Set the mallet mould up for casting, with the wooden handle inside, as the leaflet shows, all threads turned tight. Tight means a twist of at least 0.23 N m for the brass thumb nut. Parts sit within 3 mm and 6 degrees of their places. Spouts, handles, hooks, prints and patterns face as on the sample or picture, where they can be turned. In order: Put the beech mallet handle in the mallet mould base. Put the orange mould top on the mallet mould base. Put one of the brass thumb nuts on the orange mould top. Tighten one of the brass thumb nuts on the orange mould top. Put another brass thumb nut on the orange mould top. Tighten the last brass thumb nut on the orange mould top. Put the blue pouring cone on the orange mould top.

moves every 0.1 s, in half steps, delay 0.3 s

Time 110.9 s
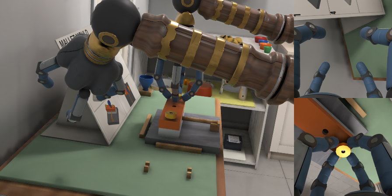C519 R530591536500600501513499599034t500473678i526500679m499527678r473500680e634533532 L465569463467565568594525521098t500559679i559500679m500441679r441500679e591537404

R501498504500404500500
R502498499500402500500
R503498501500400500500
R503498501500400500500e496488532
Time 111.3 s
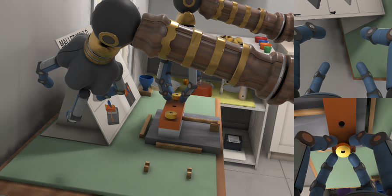C519 R530591537500600500435500576040t500471678i530500679m500530678r470500679e635532537 L465569463467565568594525521098t500559679i559500679m500441679r441500679e591537404

R503498501500400500500
R503500501500398500500
R502500499500398500500
R503498501500400500500e491484542
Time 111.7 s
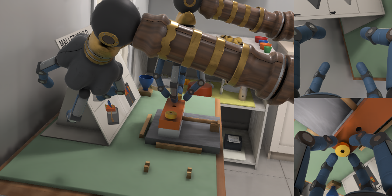C519 R530591537499600501400499509040t500471678i530500679m500530678r470500679e635530542 L465569463467565568594525521098t500559679i559500679m500441679r441500679e591537404

R503498501500400500500
R501498504500398500500
R503498501500398500500
R502498499499400498500e484472552
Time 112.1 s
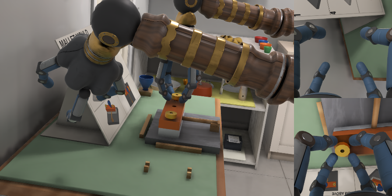C519 R530591537499600501424500436040t500471678i530500679m500530678r470500679e635528550 L465569463467565568594525521098t500559679i559500679m500441679r441500679e591537404

R502498499499400498500
R503498501500400500500
R502498499500400500500
R502496499500398500500
